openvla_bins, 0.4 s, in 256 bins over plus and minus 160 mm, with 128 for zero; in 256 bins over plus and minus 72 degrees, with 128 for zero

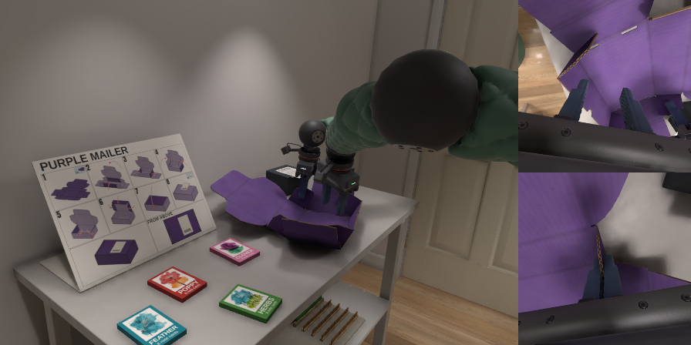R 143 71 1329, -12 94 33, 33 -28 90, 2. L 200 87 1085, -1 82 57, -57 -47 67, 46. Base. Camera 1347, 4 -95 -31

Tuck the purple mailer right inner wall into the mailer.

141 129 123 138 120 155 0 66 124 131 110 184 143 106 128 128 128
